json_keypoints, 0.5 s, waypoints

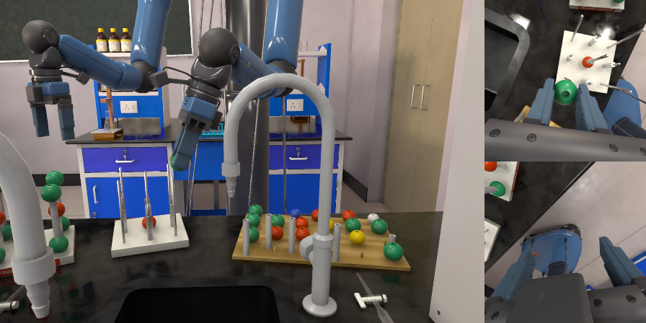R 487 -251 1002, 0 0 -100, -10 -99 0, 94. L 520 138 978, 25 -28 -93, -75 -66 0, 32. Base. Camera 1067 521 1135, -88 -40 -24, -41 91 -1
{"right": {"points": [487.5, -250.7, 1122.1, 493.2, -193.9, 1002.1, 481.6, -307.3, 1002.0]}, "left": {"points": [490.5, 171.8, 1089.2, 500.5, 121.0, 977.8, 539.7, 155.3, 977.9]}, "base": [0.0, 0.0, 0.000]}

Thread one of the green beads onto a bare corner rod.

{"right": {"points": [487.6, -250.6, 1122.1, 493.2, -193.7, 1002.2, 481.6, -307.1, 1002.0]}, "left": {"points": [492.8, 157.6, 1089.0, 504.8, 108.0, 977.9, 540.3, 139.0, 977.9]}, "base": [0.1, -0.1, 0.000]}
